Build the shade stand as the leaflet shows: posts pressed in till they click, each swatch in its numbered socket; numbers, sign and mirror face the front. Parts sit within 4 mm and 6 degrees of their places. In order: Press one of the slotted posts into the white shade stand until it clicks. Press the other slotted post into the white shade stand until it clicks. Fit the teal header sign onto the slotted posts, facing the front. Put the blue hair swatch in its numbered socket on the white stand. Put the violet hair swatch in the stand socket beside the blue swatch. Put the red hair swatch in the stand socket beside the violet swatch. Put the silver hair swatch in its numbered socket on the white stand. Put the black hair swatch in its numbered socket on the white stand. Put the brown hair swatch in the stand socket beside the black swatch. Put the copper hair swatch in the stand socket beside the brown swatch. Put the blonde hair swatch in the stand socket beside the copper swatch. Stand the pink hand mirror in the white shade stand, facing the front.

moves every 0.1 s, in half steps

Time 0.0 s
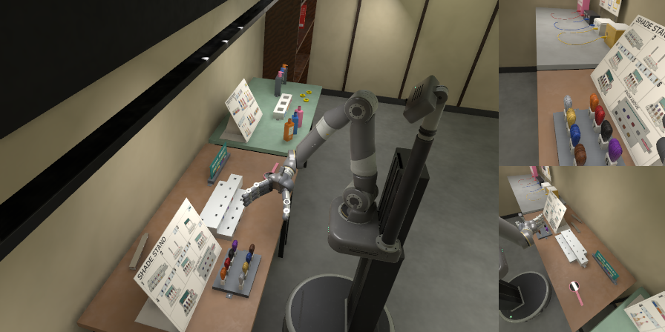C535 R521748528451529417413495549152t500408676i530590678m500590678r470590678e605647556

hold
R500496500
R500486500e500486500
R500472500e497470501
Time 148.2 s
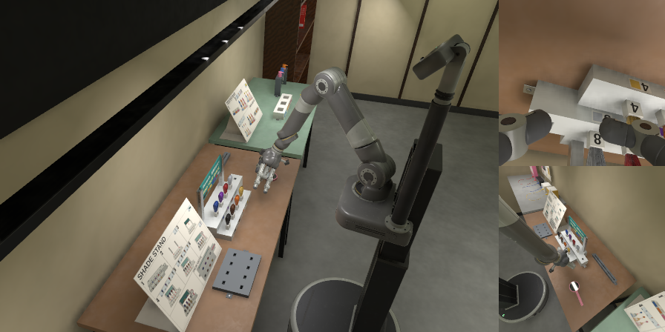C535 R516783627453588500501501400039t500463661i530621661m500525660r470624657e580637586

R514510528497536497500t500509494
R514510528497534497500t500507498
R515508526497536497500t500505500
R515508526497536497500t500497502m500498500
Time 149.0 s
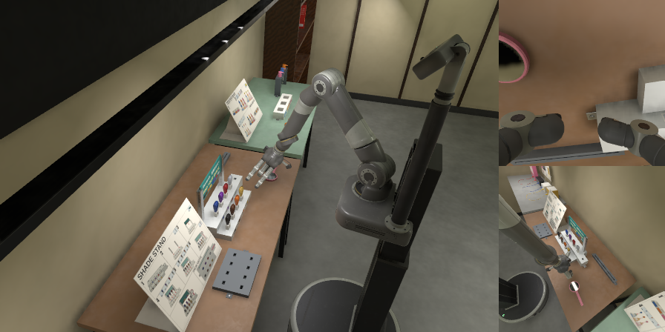C535 R523787640462591519448496415028t500473658i530625657m500524660r470625657e578638586

R514510528499536497500
R516510528499536497500
R514508528499534497500
R513508525498532499500e510506520
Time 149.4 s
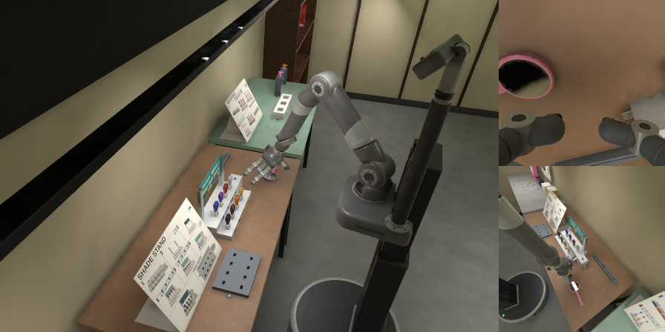C535 R527789646470591527427496432028t500473658i530625657m500525660r470625657e576640587

R510506522500528500500e533506542
R511506525500528500500e538506546
R513506525500532500500e516510528
R513510525500534500500e497512510
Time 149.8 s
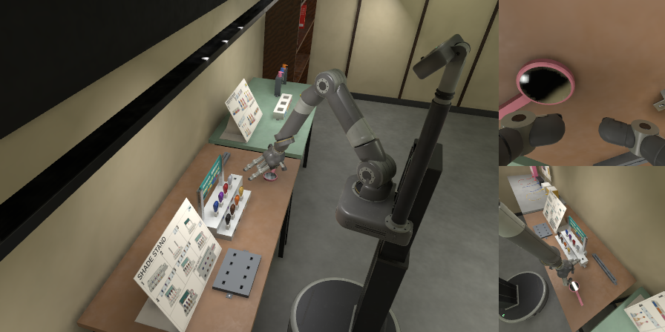C535 R530791652477591533413496452028t500473658i530625657m500525660r470625657e582642595

R512508527500536500500e488512505
R514508528500536500500
R516508530500536500500
R514510530501536503500
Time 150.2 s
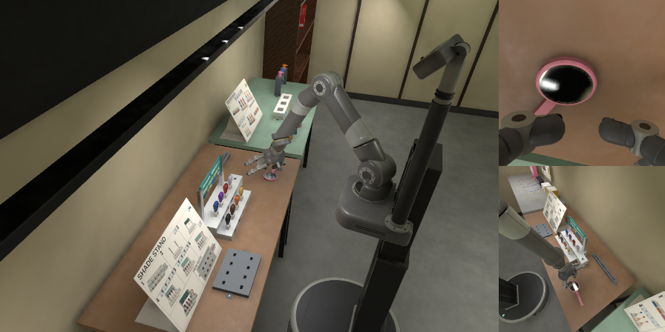C535 R533793659487591538403495478028t500473658i530625657m500525660r470625657e580645597

R514508528501536503500
R515508526502536501500
R514508528501536503500
R512508529503536503500
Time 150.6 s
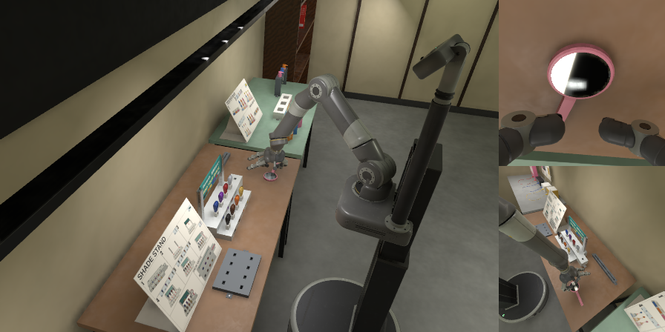C535 R536795665496591542400493507028t500473658i530625657m500525660r470625657e577648598

R512510527503536503500
R512512527501532503500
R512520527501526503500
R509528526501518503500
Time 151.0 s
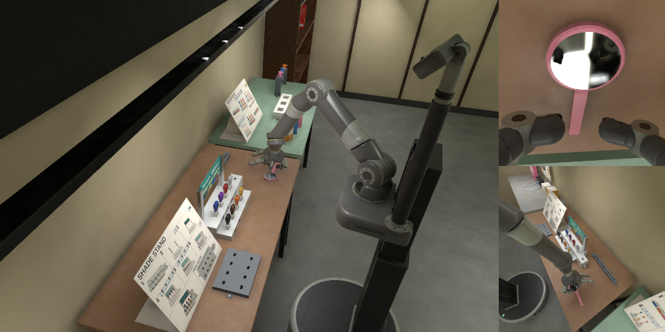C535 R539799671504590542405491529028t500473658i530625657m500525660r470625657e575653601

R504534520502508501500
R501528515
R501514509
R501502503500500500500
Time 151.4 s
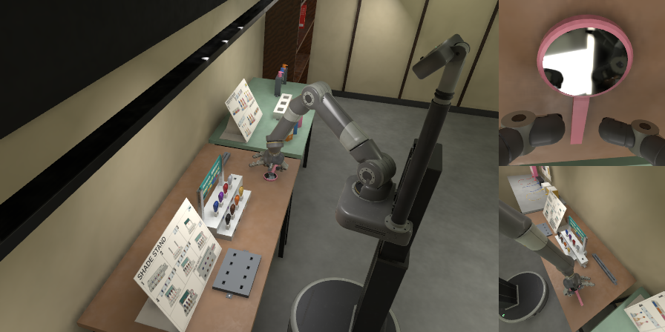C535 R540803674505590543405491531028t500473658i530625657m500525660r470625657e572659603

hold
hold
R501510504
R501520509
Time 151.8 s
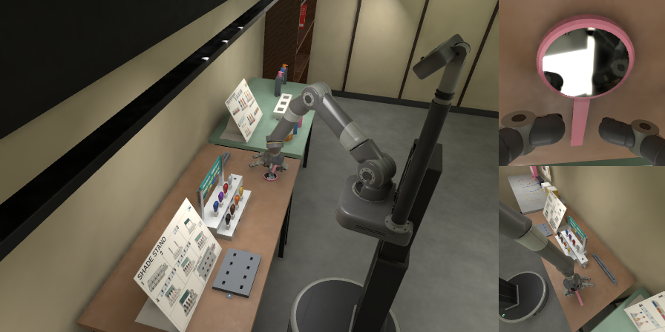C535 R540805674505590543405491531028t500473658i530625657m500525660r470625657e572659603

R502526513
R502528513
R501526511
R499520508
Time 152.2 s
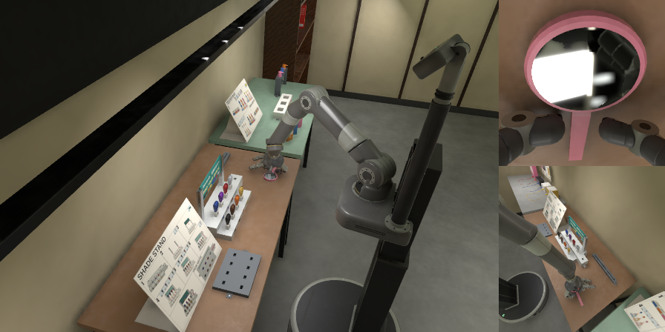C535 R540811677505590543405491531028t500473658i530625657m500525660r470625657e570665606

R503512505e502510507
hold
hold
Rt500499501
Rt500502501m500496500
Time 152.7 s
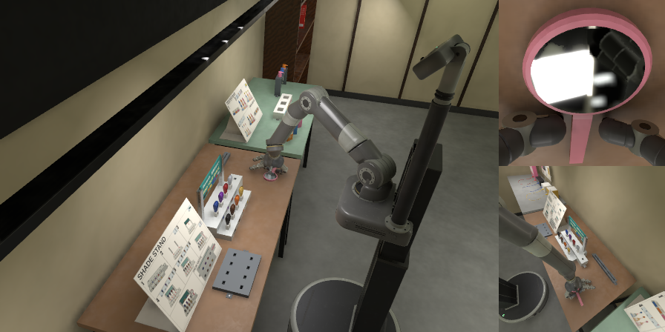C535 R540811677505590543405491531027t500474657i530625657m500525660r470625657e571666607

Rt500503500m500495500
Rt500504500m500495500
Rm500495500
Rt500503501m500495500
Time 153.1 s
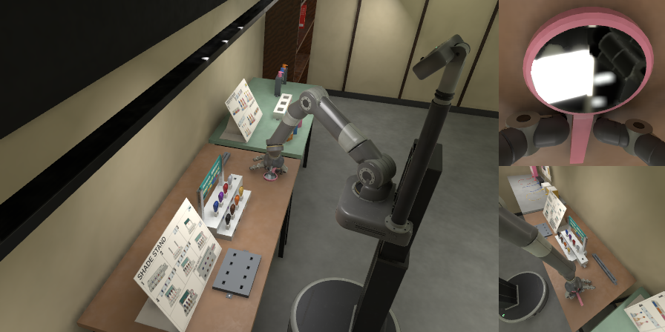C535 R540811678505590543406491531018t500478657i530625657m500519660r470625657e571666607

Rm500495500
Rt500503500m500495500
Rt500500501m500499500
Rt500505497i500497502m500491495r500497503
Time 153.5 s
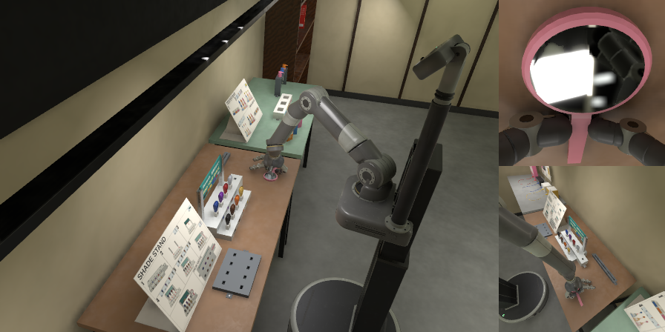C535 R540811678505590543405491531012t500479658i530624657m500515660r470624657e571666607

R498502499t500511494i500494505m500481488r500493506
R498498499t500516491i500493506m500475483r500493506
R498484499t500513492i500492506m500479486r500492506
R496468499501500503500t500512494i500492506m500482490r500492506
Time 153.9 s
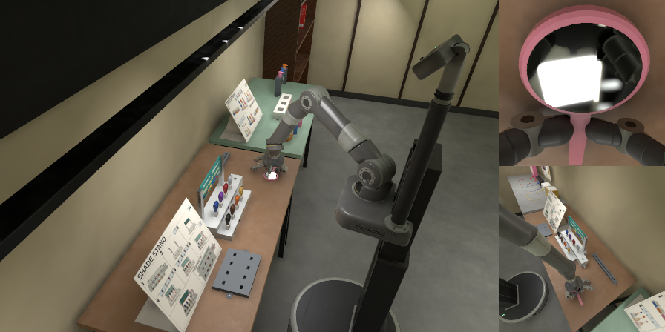C535 R540809678505590543405490531009t500481657i530615664m500513659r470616664e571665607

R490464493503506511500t500509496i500492506m500487494r500492506
R483470482502514521500t500508497i500492505m500489495r500492505
R475474479500518525500t500509495i500492505m500486492r500492505
R473478479502520528500t500511494i500492505m500483490r500492505
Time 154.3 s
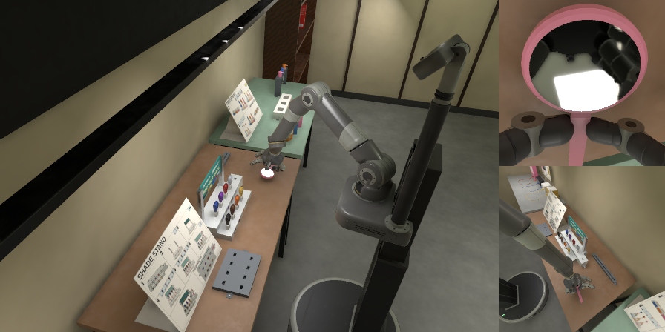C535 R535803674495590544412475541009t500481658i530606671m500513660r470606671e571658601

R474480477501520530500t500512493i500492505m500480488r500492505
R473480474499518529500t500514492i500493504m500478487r500493503
R472478476497518528500t500516490i500496502m500476484r500496502
R471480478497520530500m500475483r500497501
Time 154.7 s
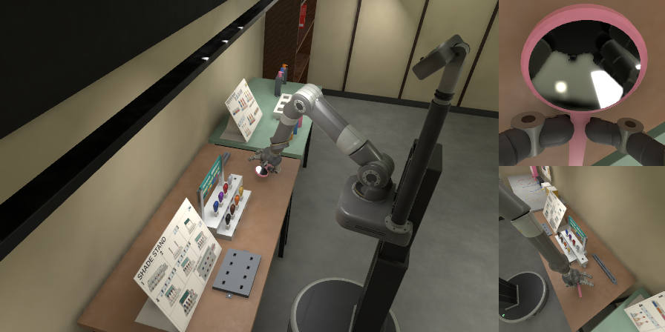C535 R529798669481587545427457553009t500481658i530598675m500513659r470598675e560656587

R473480481497520530500t500518490i500499500m500474483r500496501
R473480479497518528500i500499500r500497501
R473478479495516530500t500518489i500498501r500498501
R473480479495516530500i500497501
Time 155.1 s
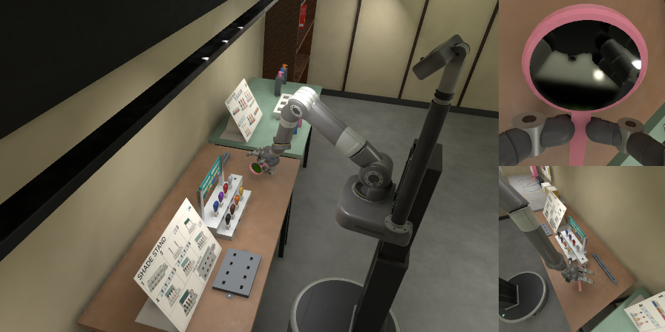C535 R522793664468583545447444564008t500481658i530597676m500513660r470595676e555655577

R473480479493518529500
R472482476491516529500
R474480477490516530500
R475480479490516530500
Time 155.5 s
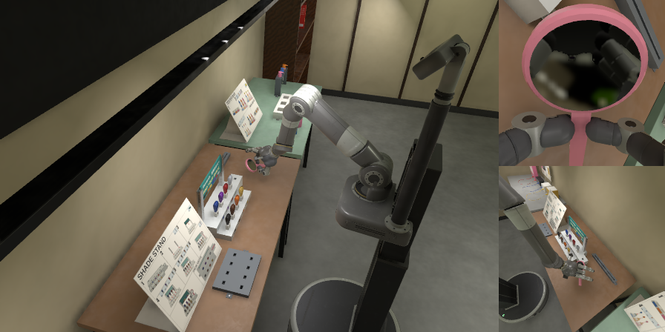C535 R516789659456577545470439574008t500481658i530594676m500513660r470594677e557652576

R473480479488514530500
R471480478488514530500
R471480478486514529500
R472482476485512529500
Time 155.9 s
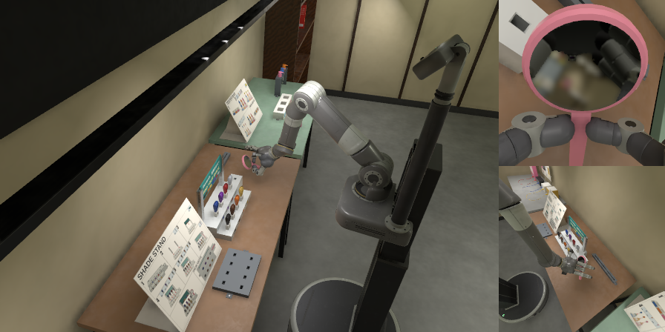C535 R509784654444570544492443582008t500481658i530594676m500513660r470594677e560649578

R474482477485512529500
R473480479485512529500
R471480478484510531500e513496517
R473482479482510530500
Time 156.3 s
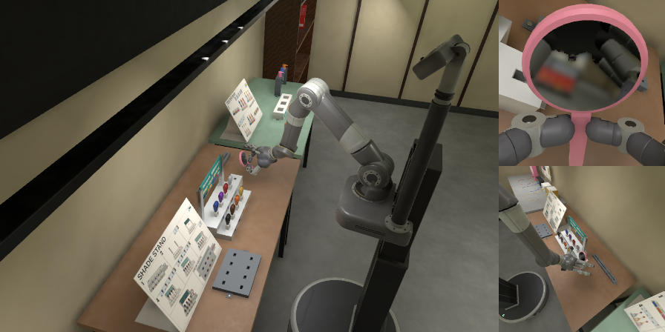C535 R503780649433562541512454588008t500481658i530594676m500513660r470594677e564648581

R472482476483510528500
R471480478483510528500
R473480479480508529500
R473482479478506529500
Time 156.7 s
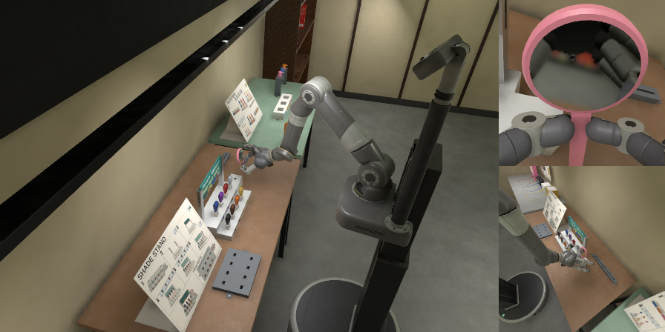C535 R496775644424552538527471592008t500481658i530594676m500513660r470594677e567647586

R473482479479506527500
R471482478479506527500
R471488480481506526500
R473498485484504522500
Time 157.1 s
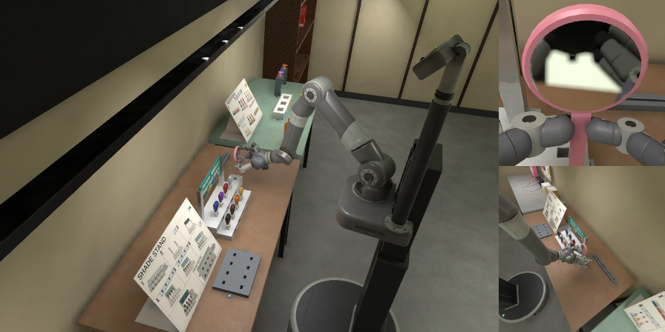C535 R490772639416542535535492593008t500481658i530594676m500513660r470594677e570649591

R477514493489500513500
R483524501e482528511
R491518501500500500500e485518501
hold
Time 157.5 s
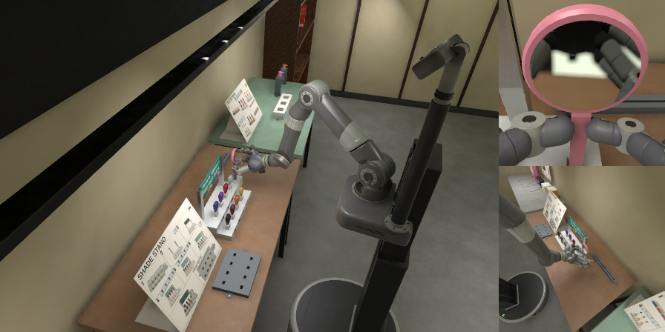C535 R486776639415540534536496593008t500481658i530594676m500513660r470594677e568654594

hold
hold
R500502500499498502500
R500502500501496504500
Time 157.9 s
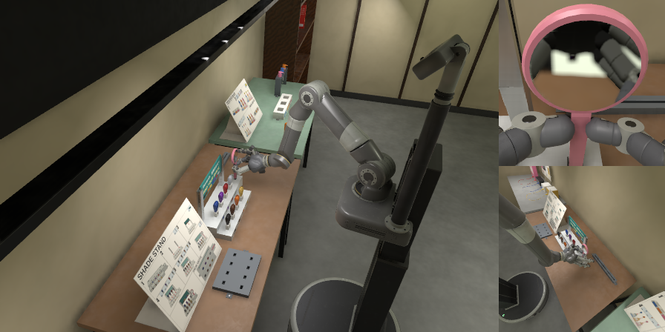C535 R487776639414539533535496594008t500481658i530594676m500513660r470594677e568654595

R504504501500496506500
R504510501501496504500
R502518501
R498522499
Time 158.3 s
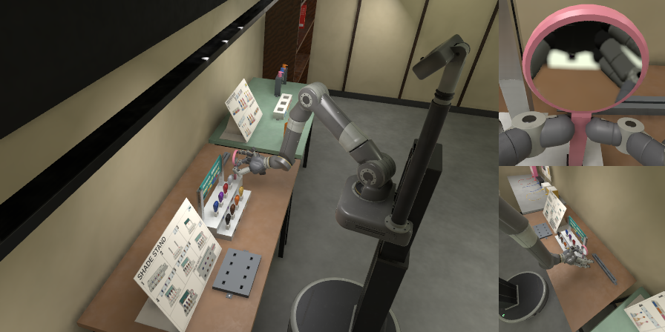C535 R487779639413537531533497594008t500481658i530594676m500513660r470594677e568658598

R500534500
R500542500
R500534500
R500522500
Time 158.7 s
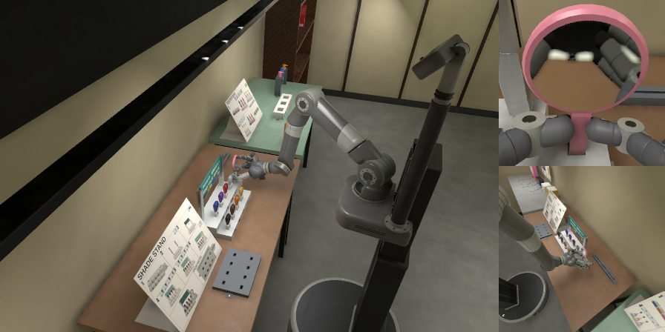C535 R487786639413537531533497594008t500481658i530594676m500513660r470594677e566665601

R502510501
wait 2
R500500500t500514492m500479488
Rt500505498m500492497
Rt500499500m500501500
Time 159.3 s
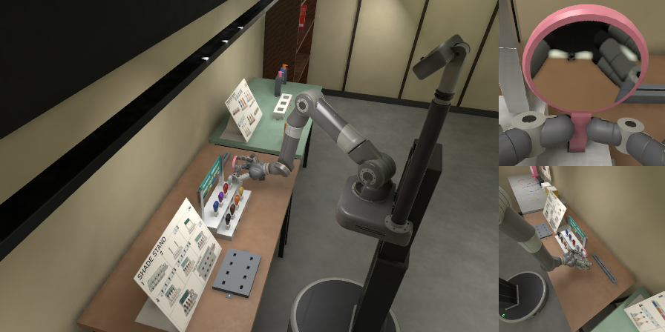C535 R487787639413537532533497594009t500481658i530594676m500513660r470594677e566666602

Rt500498500m500502500
Rt500497499m500503499
Rt500496499m500503499
Rt500488500i500515492m500513499r500515492
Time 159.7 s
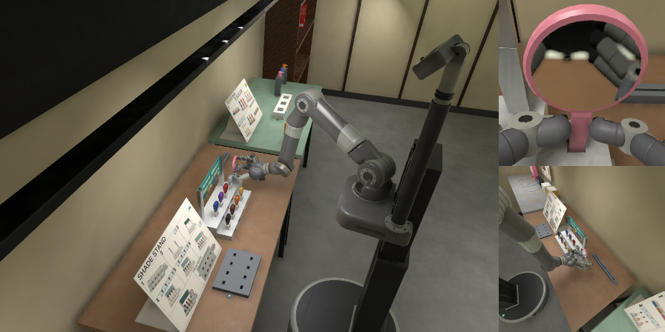C535 R487787639413537532533497594015t500478658i530594676m500517660r470594677e566666602

Rt500486500i500517491m500516500r500520489
Rt500490500i500517490r500523486
Ri500515489r500516489
Ri500513490m500502500r500510492
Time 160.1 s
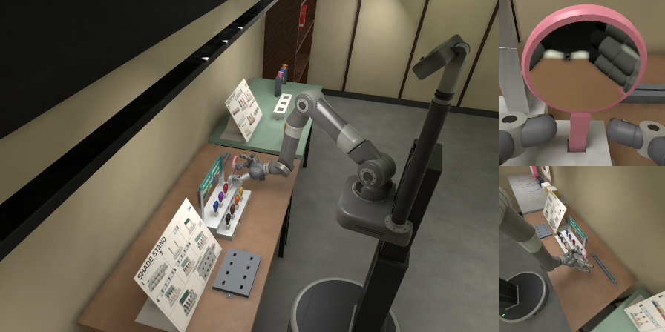C535 R487787639413537532533497594042t500466657i530614665m500532660r470619662e566666602

Ri500510492r500505495
Rr500503497
Rr500504496
hold
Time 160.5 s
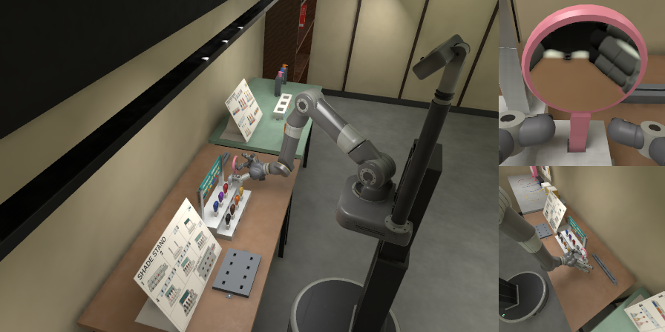C535 R487787639413537532533497594044t500465658i530624657m500532660r470621661e566666602

hold
R502498501
R512494495
R526490491e507486498
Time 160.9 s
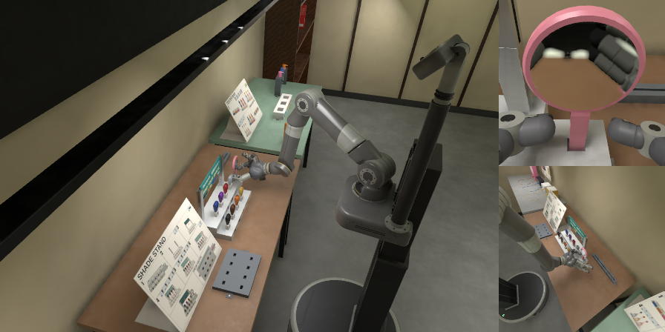C535 R488787639413537532533497594044t500465658i530624657m500532660r470621660e566665602

R538480487e513478498
R545470483e522466497
R542452486e529452488
R533438490e534442479
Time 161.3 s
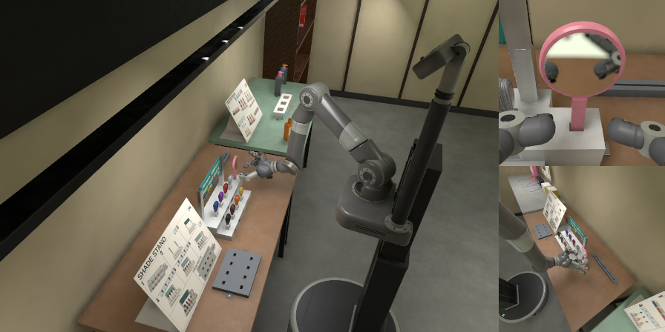C535 R496782636413537532533497594044t500465658i530624657m500532660r470621660e571657600

R526432491e534438473
R521438492e532444472
R516452497e526458479
R509470499e517474487
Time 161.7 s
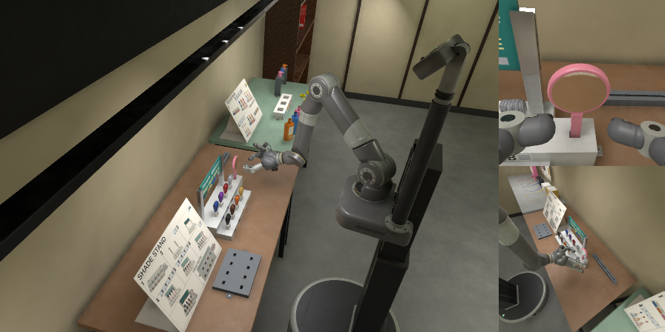C535 R502767634413537532533497594044t500465658i530624657m500532660r470621660e578645595

R504486499e509488492
hold
hold
hold
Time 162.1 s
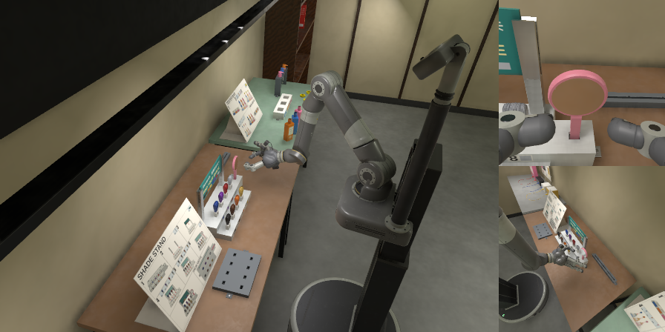C535 R503765634413537532533497594044t500465658i530624657m500532660r470621660e579643594

hold
hold
hold
hold
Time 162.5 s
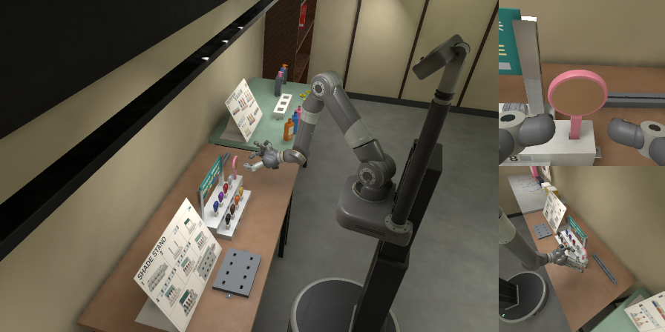C535 R503765634413537532533497594044t500465658i530624657m500532660r470621660e579643594

hold
hold
hold
hold
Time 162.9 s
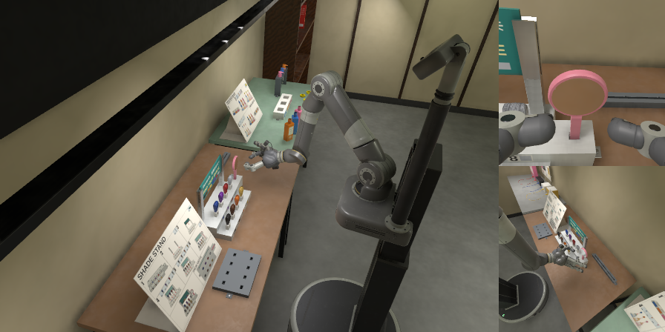C535 R503765634413537532533497594044t500465658i530624657m500532660r470621660e579643594

done
